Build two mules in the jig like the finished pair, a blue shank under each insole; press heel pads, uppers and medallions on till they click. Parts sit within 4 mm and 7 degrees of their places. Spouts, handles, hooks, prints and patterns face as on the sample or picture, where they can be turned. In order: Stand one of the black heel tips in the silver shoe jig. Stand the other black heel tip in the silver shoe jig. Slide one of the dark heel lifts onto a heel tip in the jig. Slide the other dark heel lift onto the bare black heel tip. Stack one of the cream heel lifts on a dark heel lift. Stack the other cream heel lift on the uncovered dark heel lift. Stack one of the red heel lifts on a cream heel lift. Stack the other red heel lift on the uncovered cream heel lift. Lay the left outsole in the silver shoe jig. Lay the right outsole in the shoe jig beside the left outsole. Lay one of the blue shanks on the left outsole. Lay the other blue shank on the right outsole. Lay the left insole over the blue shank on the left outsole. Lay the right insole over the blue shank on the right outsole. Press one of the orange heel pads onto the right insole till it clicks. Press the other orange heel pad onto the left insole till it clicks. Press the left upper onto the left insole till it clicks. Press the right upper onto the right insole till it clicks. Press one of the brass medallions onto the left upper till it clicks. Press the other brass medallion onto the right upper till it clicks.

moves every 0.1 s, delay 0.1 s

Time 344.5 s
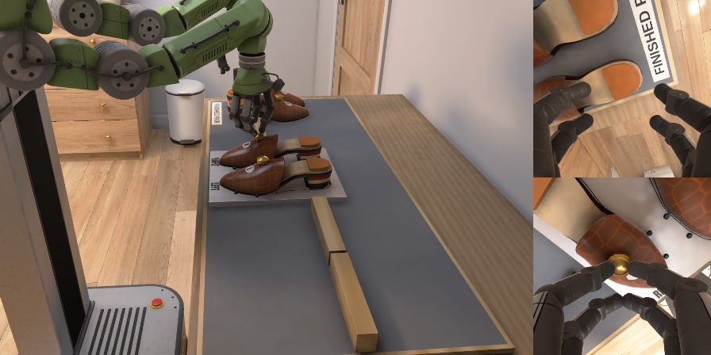C529 R493614527500600500436500423011t518486646i518513645m482508644r482493644e430567485 L477609629500600500404500529061t519538646i518462646m482461647r482538647e418567584

R499500499t500491502i500511502
R499500499t500497501i500504501m500506501r500494501
R499496499t500495500i500506500m500507500r500493500
R499490498t500490500i500510500m500511500r500489500
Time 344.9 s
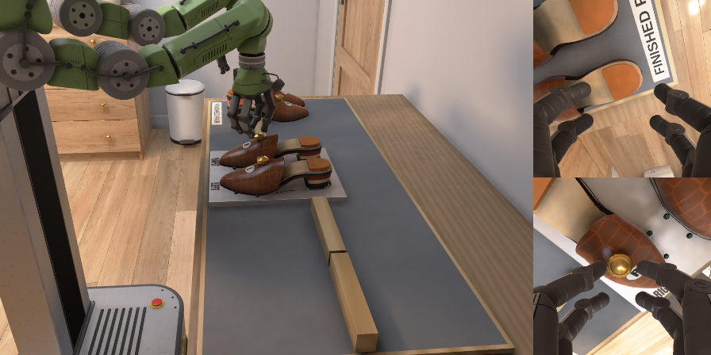C529 R493614527500600500436500423029t518478647i518522647m482522646r482478646e430567485 L477609629500600500404500529061t519538646i518462646m482461647r482538647e418567584

R499484494500502500500t500485500i500515500m500516500r500484500
R500482488500504500500r500488500
R502487474500507500500
R504494460500511500500
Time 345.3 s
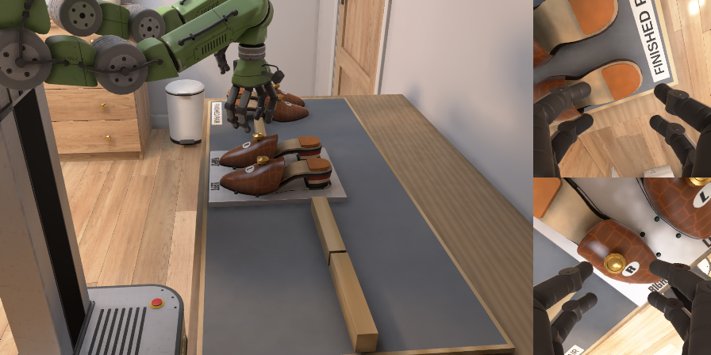C529 R493608524500600500433500426056t518463647i518536647m482536646r482464646e430564484 L477609629500600500404500529061t519538646i518462646m482461647r482538647e418567584

R505499448500515500500e492506483
R505500442500517500500i500501500
R505500440499517500500
R505499440499518500500e496505486 Le501499500
